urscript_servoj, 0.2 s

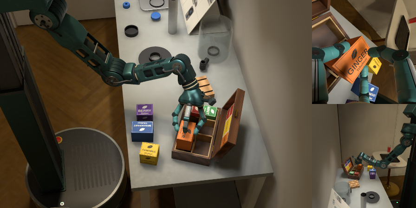R joints 20 31 86 -27 -81 135, 495 -330 941, -33 -71 -62, -92 10 38, 46, tips 0 -39 152, 15 9 148, -32 19 152. Torso joints 666. Base. Camera 234 -1182 2253, 11 60 -79, 98 -19 -1
servoj([0.3572, 0.5378, 1.4984, -0.4739, -1.4206, 2.3528])
rq_move(176)
set_thumb([0.000, -0.039, 0.152])
set_index([0.015, 0.009, 0.148])
set_middle([-0.032, 0.019, 0.152])
set_torso([0.666])
set_base([0.000, 0.000, 0.0000])

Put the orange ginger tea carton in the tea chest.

servoj([0.3577, 0.5225, 1.4613, -0.4764, -1.3728, 2.3760])
rq_move(201)
set_thumb([0.000, -0.027, 0.149])
set_index([0.015, 0.008, 0.147])
set_middle([-0.019, 0.011, 0.148])
set_base([0.000, 0.000, -0.0006])
